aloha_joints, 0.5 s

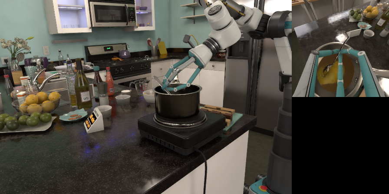R joints 121 14 -127 92 -114 69 48, 717 -99 186, 72 -31 -62, -63 -66 -40, 0, tips 0 -9 198, 4 2 199, -4 2 199. Torso joints 407. Base. Camera 1134 529 371, -45 -85 -28, -87 48 -5
[2.113, 0.251, -2.224, 1.602, -1.998, 1.207, 0.841, 0.00, 0.000, -0.009, 0.198, 0.004, 0.002, 0.199, -0.004, 0.002, 0.199, 0.407, 0.000, 0.000, 0.000]

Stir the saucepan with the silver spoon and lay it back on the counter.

[2.116, 0.077, -2.248, 1.537, -2.032, 1.429, 0.658, 0.20, 0.000, 0.013, 0.189, -0.026, -0.015, 0.182, 0.026, -0.015, 0.182, 0.406, 0.000, 0.000, 0.000]
